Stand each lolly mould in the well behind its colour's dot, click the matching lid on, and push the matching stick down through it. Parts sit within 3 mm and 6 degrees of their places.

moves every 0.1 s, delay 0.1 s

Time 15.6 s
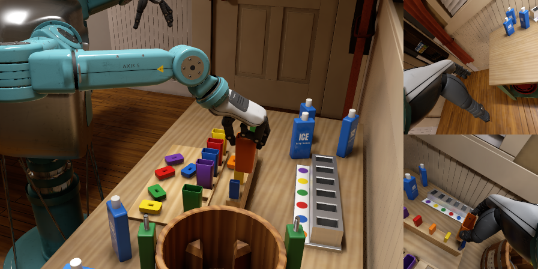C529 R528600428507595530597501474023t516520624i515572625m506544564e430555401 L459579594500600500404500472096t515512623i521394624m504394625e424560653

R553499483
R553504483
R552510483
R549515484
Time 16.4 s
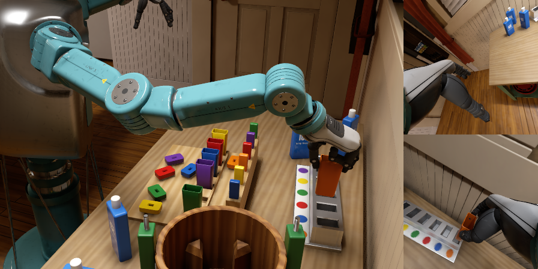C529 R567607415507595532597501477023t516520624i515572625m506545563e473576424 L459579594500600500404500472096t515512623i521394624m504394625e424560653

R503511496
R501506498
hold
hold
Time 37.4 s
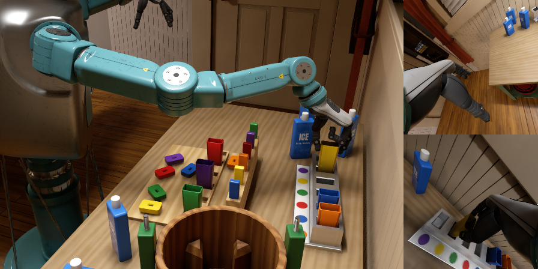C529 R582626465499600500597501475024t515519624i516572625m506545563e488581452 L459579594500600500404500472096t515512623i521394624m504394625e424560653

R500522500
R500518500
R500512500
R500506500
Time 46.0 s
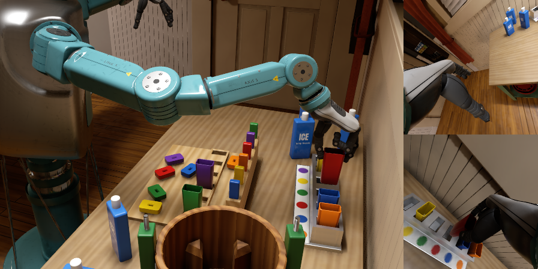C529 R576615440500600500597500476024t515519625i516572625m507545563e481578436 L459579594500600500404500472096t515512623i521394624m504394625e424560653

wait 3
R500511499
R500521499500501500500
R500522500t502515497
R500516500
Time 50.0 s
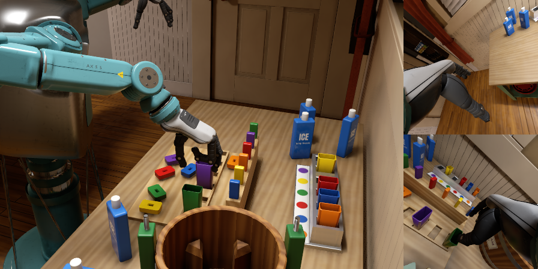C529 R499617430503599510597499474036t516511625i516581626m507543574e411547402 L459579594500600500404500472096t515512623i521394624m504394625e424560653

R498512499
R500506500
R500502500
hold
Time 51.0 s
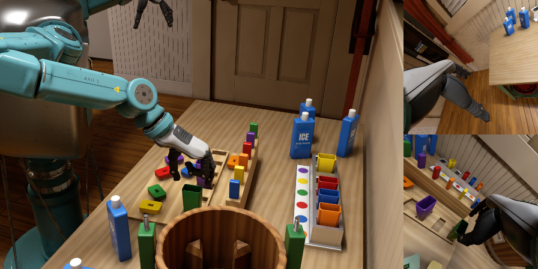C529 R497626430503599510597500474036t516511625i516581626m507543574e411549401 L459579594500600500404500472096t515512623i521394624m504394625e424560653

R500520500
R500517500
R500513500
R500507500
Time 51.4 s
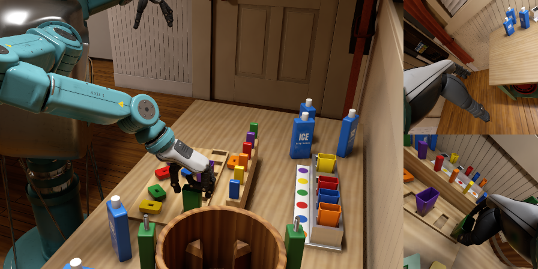C529 R497634430503599510597500474036t516511625i516581626m507543574e414553400 L459579594500600500404500472096t515512623i521394624m504394625e424560653

hold
hold
Rt500502500i500497500
Rt500505500i500495500
hold
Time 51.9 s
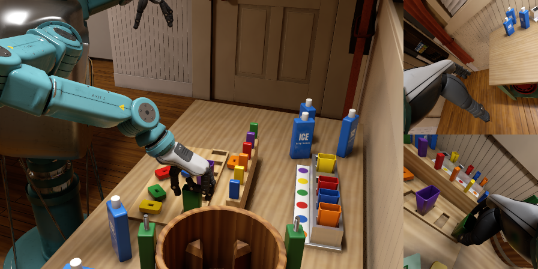C529 R497635430503599510597500474035t516512625i516580626m507543574e415553400 L459579594500600500404500472096t515512623i521394624m504394625e424560653

Rt499504500i499495500
Rt499504500i499495500
Rt500504500i500494500
Rt500504500i500494500
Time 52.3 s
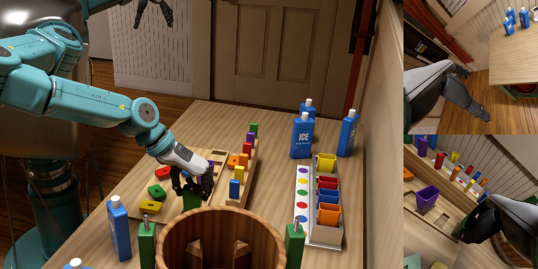C529 R497635430503599510597500474027t515517625i515574626m507543574e415553400 L459579594500600500404500472096t515512623i521394624m504394625e424560653

Rt500501500i500498500
Rt501506499i501493499m500500499
Rt501512498i502488497m500500497
R500498500t501515497i502485496
R501488500m500500497
R502476500t501516497i501485497m500500497
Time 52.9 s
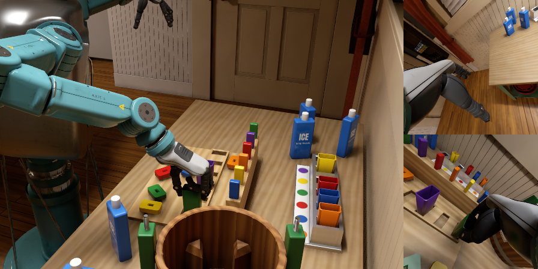C529 R497634430503599510597500474024t515519625i516571625m507544572e415553400 L459579594500600500404500472096t515512623i521394624m504394625e424560653

R507463502m500500497
R514454503m500500497e496492501
R522453506
R530456508m500500497
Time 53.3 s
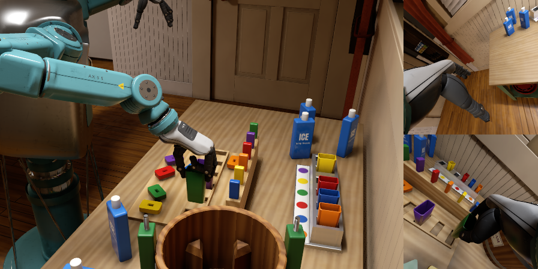C529 R500620431503599510597500474023t515519624i515571626m507544568e412549401 L459579594500600500404500472096t515512623i521394624m504394625e424560653

R537462509
R542467510m500500497
R547474511500499499500
R550481512
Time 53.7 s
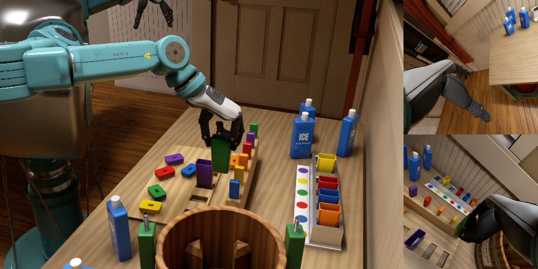C529 R515603435502599510597500474023t515519624i515571626m507544565e426554401 L459579594500600500404500472096t515512623i521394624m504394625e424560653

R552488513m500501498
R553493513
R553498513e557531530
R553502514e551522534
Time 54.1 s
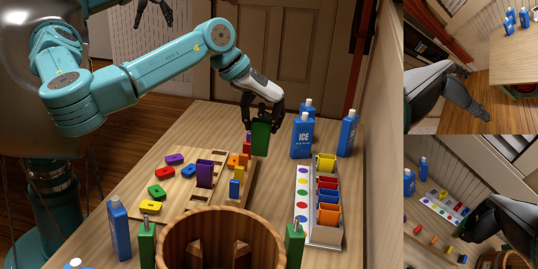C529 R537597440502599511597501475024t515519624i515571626m507544563e451570407 L459579594500600500404500472096t515512623i521394624m504394625e424560653

R553506515499499499500e545514536
R552511514
R551515513
R549520513
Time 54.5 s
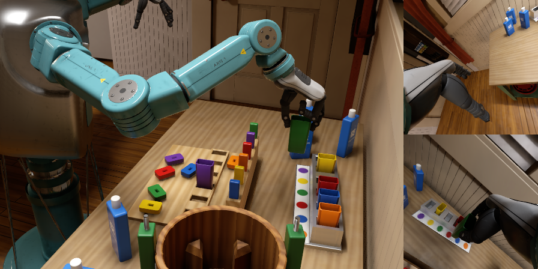C529 R559599446501599511597502477024t515519624i515571626m507545563e471577423 L459579594500600500404500472096t515512623i521394624m504394625e424560653

R542526512
R533529509
R520525504
R508518500
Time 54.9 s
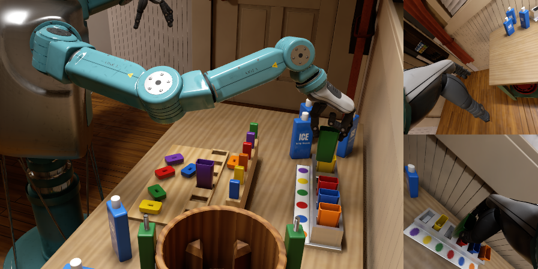C529 R577610452501599511597502477024t515519624i515571626m507545563e483579439 L459579594500600500404500472096t515512623i521394624m504394625e424560653

R502511498
R501505498
hold
hold
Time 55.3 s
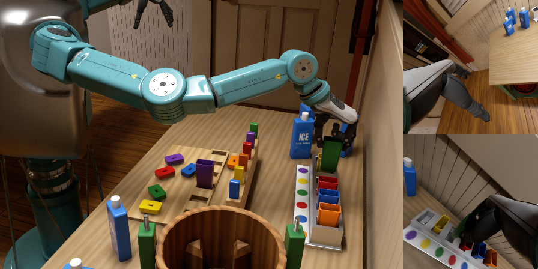C529 R579615452502599510597500476024t515519624i515571626m507545563e483581441 L459579594500600500404500472096t515512623i521394624m504394625e424560653

hold
R500500500
Rt500516497
hold
hold
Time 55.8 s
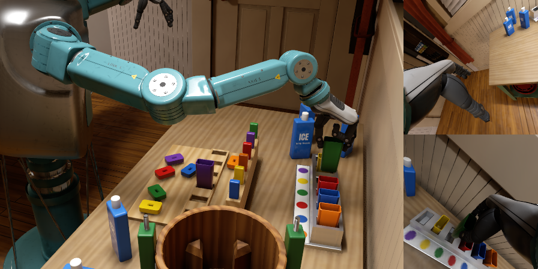C529 R579615452503599510597500476024t515519624i515571626m507545563e483581441 L459579594500600500404500472096t515512623i521394624m504394625e424560653

R499511500500499500500
R499521500
R499522500500499500500
R500517501
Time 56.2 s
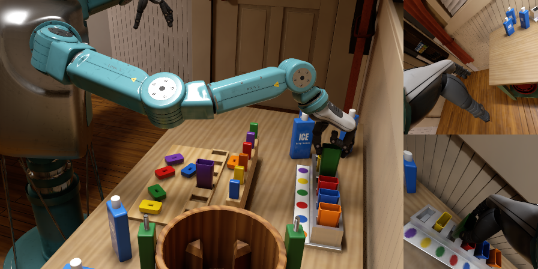C529 R579621452502599510597500477024t515519624i515571626m507545563e483583441 L459579594500600500404500472096t515512623i521394624m504394625e424560653

R500515501
R500517500
R500521500
R500523500
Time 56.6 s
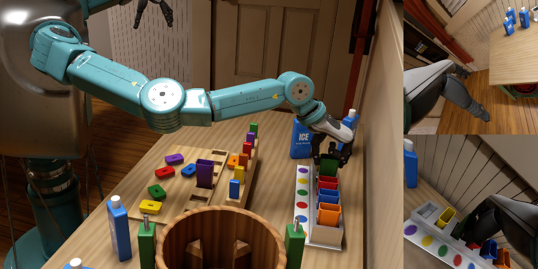C529 R579628452503599510597500478024t515519624i515571626m507545563e482586441 L459579594500600500404500472096t515512623i521394624m504394625e424560653

R500519500
R500512500
R500505500
hold
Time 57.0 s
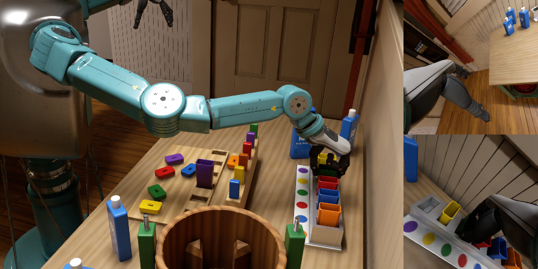C529 R579635452503599510597500478024t515519624i515571626m507545563e482589442 L459579594500600500404500472096t515512623i521394624m504394625e424560653

hold
Rt501512498i502488497
R500500500t500504499i501496499
Rt500499500i500501500
R500498500t500499500i500501500
R500489500t500498500i500502500
R500479499t500498500i500502500
R498470499t500495500i500507500m500500502e499487492
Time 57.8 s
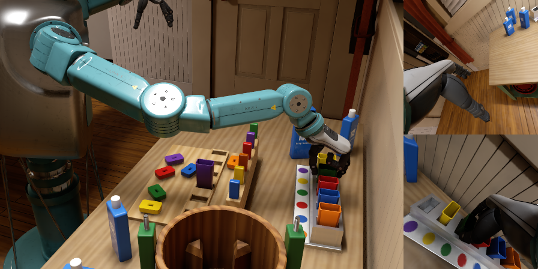C529 R579633452502599510597500478027t515517624i515573626m507545563e482589442 L459579594500600500404500472096t515512623i521394624m504394625e424560653

R493466496t500493500i500509500m500499506e497486486
R483465489t500495500i500507500e488489476
R472468483500499500500t500499500i500503500m500500506
R463475478m500500506
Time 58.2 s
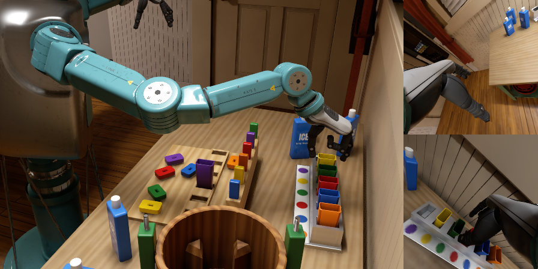C529 R575620450503599510597499478037t514511624i515581626m507544567e480584435 L459579594500600500404500472096t515512623i521394624m504394625e424560653

R459482476t501501500
R458487475501499501500
R457491474m500500502
R456494474
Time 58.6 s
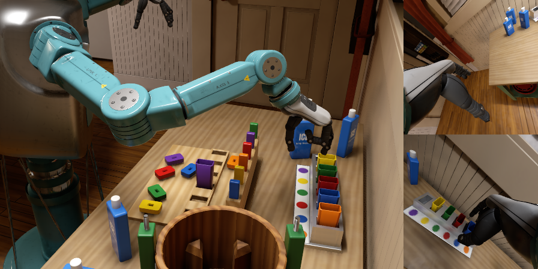C529 R559611440503599510598499479036t515511624i515582626m507544573e466581418 L459579594500600500404500472096t515512623i521394624m504394625e424560653

R457496475500499501500
R461497477
R467498480501499500500
R476499486
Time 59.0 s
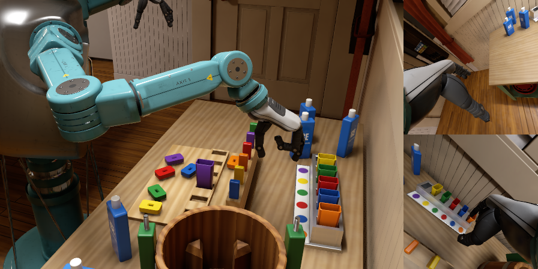C529 R541609430503600509598499480036t515511624i515582626m507544574e447569405 L459579594500600500404500472096t515512623i521394624m504394625e424560653

R485499491
R493500495
R496501497
hold
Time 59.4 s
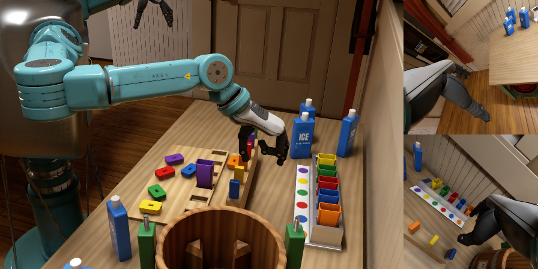C529 R533608425503599510598499480036t515511624i515582626m507544574e438561402 L459579594500600500404500472096t515512623i521394624m504394625e424560653

hold
hold
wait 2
B501502500
B506508498
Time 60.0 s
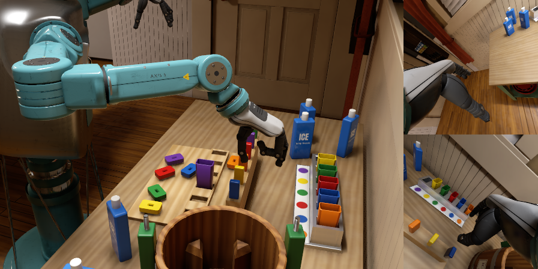C529 R533608425503599510598499480036t515511624i515582626m507544574e438560402 L459579594500600500404500472096t515512623i521394624m504394625e424560653

B513518496
B521528494
B527536493
B531542491
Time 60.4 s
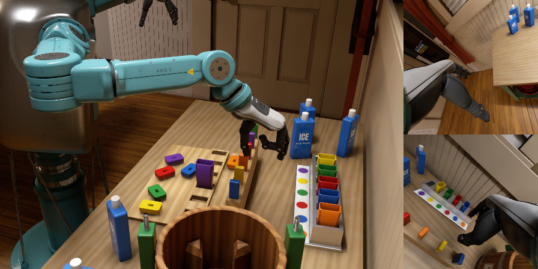C529 R535608433503599510598499479036t515511624i515582626m507544574e440560410 L464579604500600500404500473096t515512623i521394624m504394625e429560661

B535546490
B537549490
B538551489
B538551489
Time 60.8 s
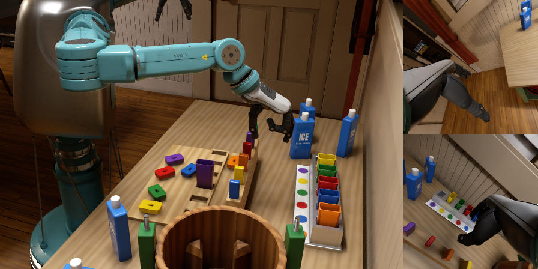C529 R542609453503599510597499476036t515511624i515582626m507544574e445560432 L476579626500600500403500476096t515512623i521394624m504394625e442560683

B536548490
B533544491
B529538492
B523531493
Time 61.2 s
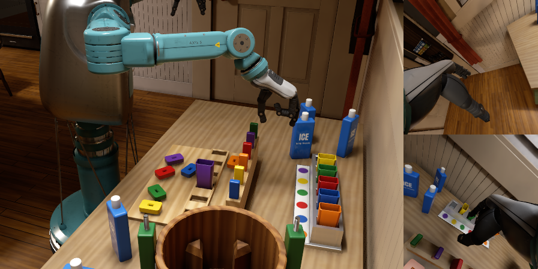C529 R549608472504599510596499473036t515511624i515582626m507544574e452560455 L488579647500600500402500479096t515512623i521394624m504394625e456560706

B517523495
B510514497
hold
hold
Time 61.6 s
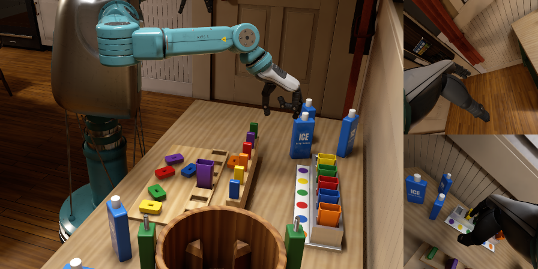C529 R552608481504599510596499472036t515511624i515582626m507544574e456560466 L494579656500600500402500481096t515512623i521394624m504394625e464560718

hold
hold
hold
hold
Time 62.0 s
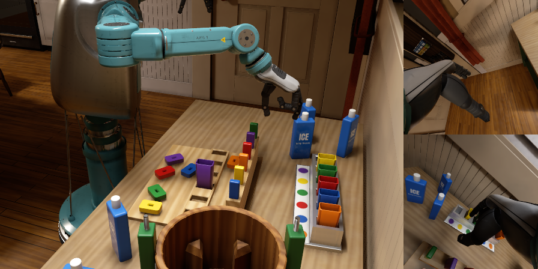C529 R552608480504599510596499472036t515511624i515582626m507544574e455560466 L493579655500600500402500481096t515512623i521394624m504394625e464560717

R498500499
R491499496
R481499491499500501500
R469498485498499501500
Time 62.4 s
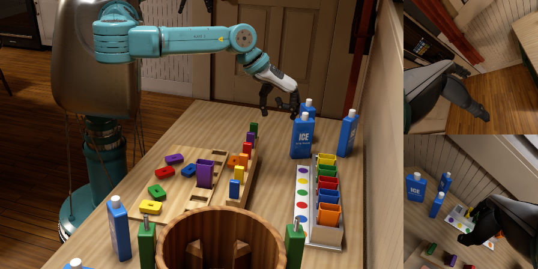C529 R550608479504599510596499472036t515511624i515582626m507544574e454559466 L493579655500600500402500481096t515512623i521394624m504394625e464560717

R460498482498499501500
R455499480497500501500
R454502479497500501500
R455504479498499501500
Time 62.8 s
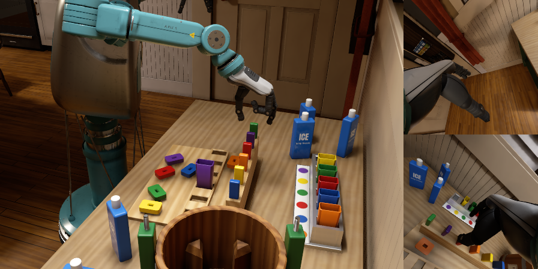C529 R532608471502600505596499472036t515511624i515582626m507544574e439546467 L493579655500600500402500481096t515512623i521394624m504394625e464560717

R455507479498499501500
R456512479497499502500
R459517481
R467523485498500501500
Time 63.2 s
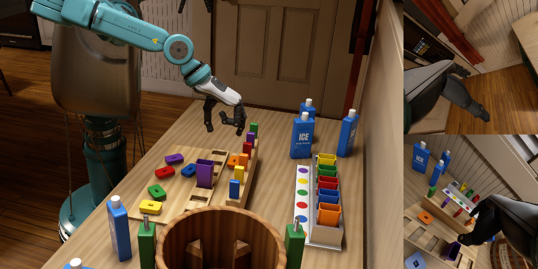C529 R513612462501600502597499474036t515511624i515582626m507544574e423539472 L493579655500600500402500481096t515512623i521394624m504394625e464560717

R476526488e489505502
R487522494
R495514498500500501500
R499508500
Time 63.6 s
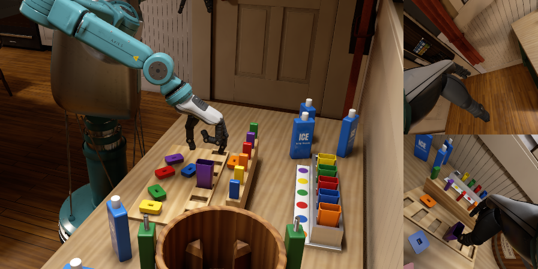C529 R504621458501600500596499474036t515511624i515582626m507544574e417540474 L493579655500600500402500481096t515512623i521394624m504394625e464560717

R500505500
hold
hold
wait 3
R500508500500499500500
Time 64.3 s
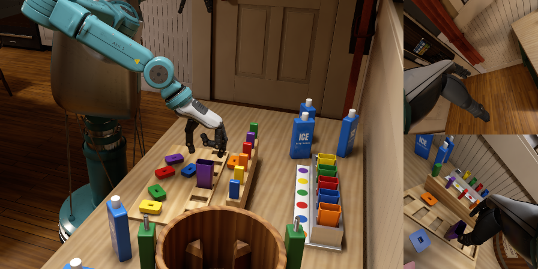C529 R504623458500600500596500474036t515511624i515582626m507544574e418540473 L493579655500600500402500481096t515512623i521394624m504394625e464560717

R499517500
R499521500
R500520500
R500516500
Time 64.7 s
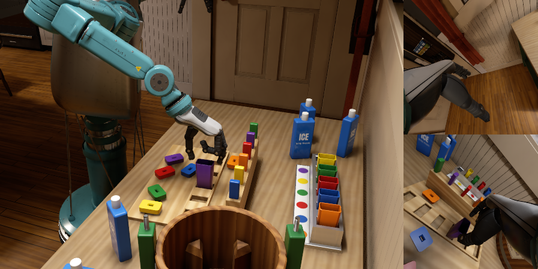C529 R504629458500600500597500475036t515511624i515582626m507544574e420542472 L493579655500600500402500481096t515512623i521394624m504394625e464560717

R500512500
R500507500
hold
hold
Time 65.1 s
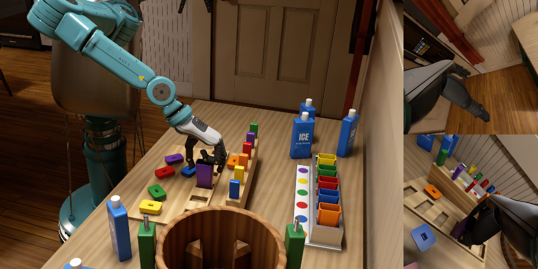C529 R504634458500600500597500475036t515511624i515582626m507544574e422545470 L493579655500600500402500481096t515512623i521394624m504394625e464560717

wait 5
R500500499t500505500i500495500
hold
Ri500495500
Rt500504500i501494500
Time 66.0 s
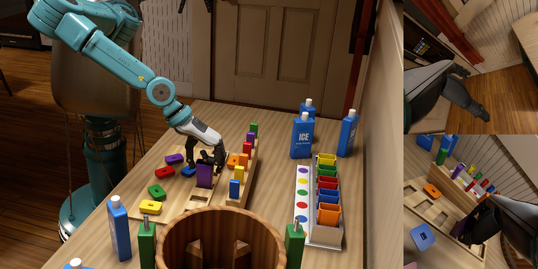C529 R504634457500600500597500474031t515515624i515579626m507544574e422545470 L493579655500600500402500481096t515512623i521394624m504394625e464560717

Rt500504500i501494500
Ri500494500
Rt500499500i500497500
Rt500505499i500495499m500500499
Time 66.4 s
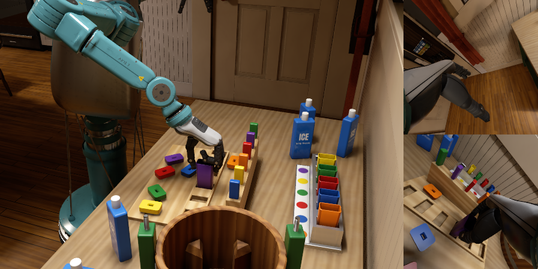C529 R504634457500600500597500475026t515518624i515573626m507544574e422545470 L493579655500600500402500481096t515512623i521394624m504394625e464560717

Rt500511498i501490497m500500497
Rt501516497i502486496
R500494500m500500497
R500483501i501486497m500500497
R504470502m500500497
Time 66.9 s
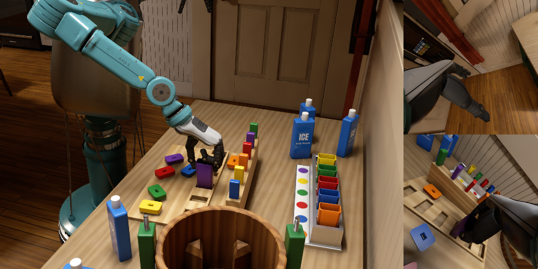C529 R504634457500600500597500475024t515519624i516571625m507544571e422544471 L493579655500600500402500481096t515512623i521394624m504394625e464560717

R511459503m500500497e494488506
R519454504
R526454506m500500497
R533459508
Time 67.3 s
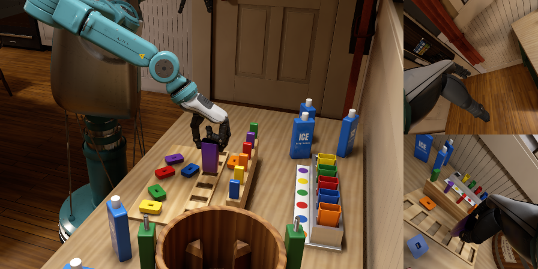C529 R508617459500600500597500475024t515519624i514571625m507544568e420539473 L493579655500600500402500481096t515512623i521394624m504394625e464560717

R539464509500499500500m500500497
R543470510
R546477511m500501498
R550483512
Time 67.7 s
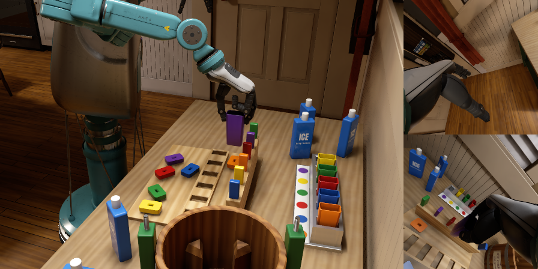C529 R524602462500600500597500475024t515519624i514571625m507544565e430539471 L493579655500600500402500481096t515512623i521394624m504394625e464560717

R552489512
R548495511
R540499510
R534501509499499499500
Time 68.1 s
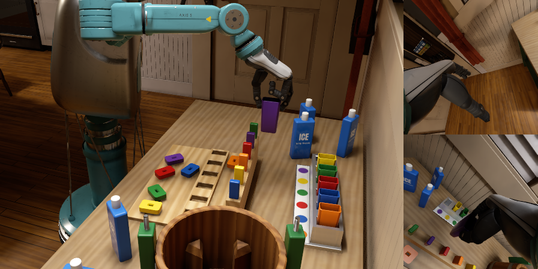C529 R546597468499600501597501475024t515519624i514571625m507545564e450549467 L493579655500600500402500481096t515512623i521394624m504394625e464560717

R533503507e545569506
R538507507500500499500e554572518
R544510511e557553529
R547514514t500515497i503486497m500500499
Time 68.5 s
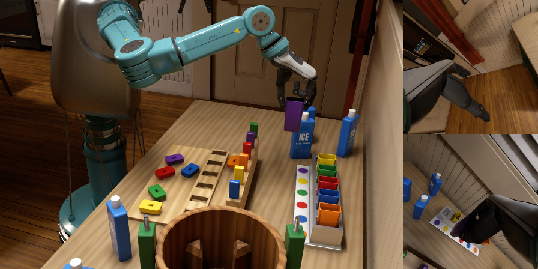C529 R560599470500600501597501476024t515519624i514571625m507545564e469575470 L493579655500600500402500481096t515512623i521394624m504394625e464560717

R547517514
R542523511
R535527509
R521523505
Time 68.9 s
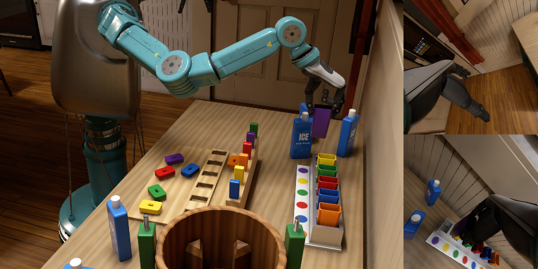C529 R579607476499600501597501476024t515519624i516571625m507545563e489584484 L493579655500600500402500481096t515512623i521394624m504394625e464560717

R509516501
R502510499
R501506500
hold
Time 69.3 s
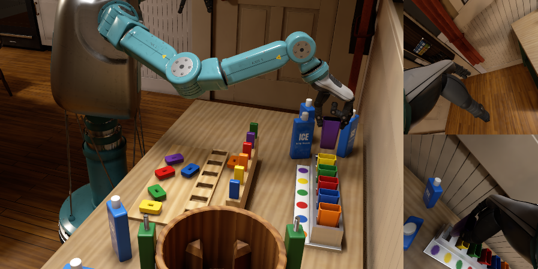C529 R585615478500600501597501476024t514519624i516571625m507545563e492587488 L493579655500600500402500481096t515512623i521394624m504394625e464560717

hold
hold
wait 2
R499511500500501500500
R498521499500502500500t502514498i501486497
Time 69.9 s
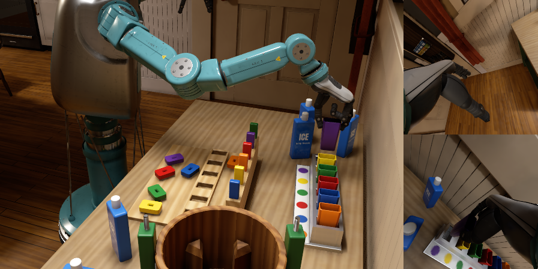C529 R585615478500600500597500476024t514519624i516571625m507545563e492587488 L493579655500600500402500481096t515512623i521394624m504394625e464560717

R499522499
R500516500
R500515500
R500517500
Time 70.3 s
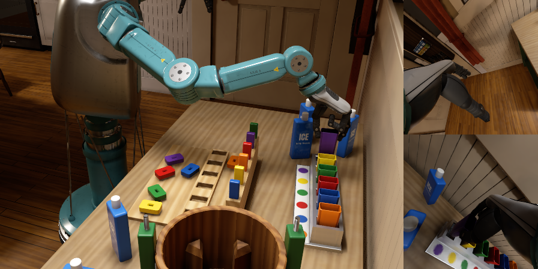C529 R585623477500600500597500474024t515519624i516571625m507545563e491590487 L493579655500600500402500481096t515512623i521394624m504394625e464560717

R500521500
R500523500
R500519500
R499512500
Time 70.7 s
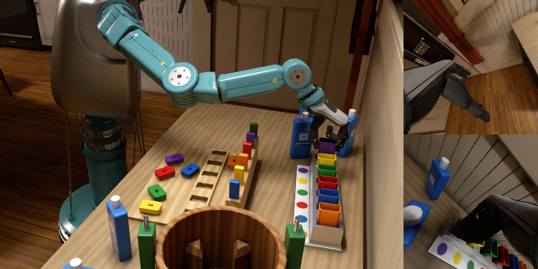C529 R585632477500600500597500474024t515519624i515571625m507545563e490594488 L493579655500600500402500481096t515512623i521394624m504394625e464560717

R500505500
hold
hold
Rt501511498i501490498
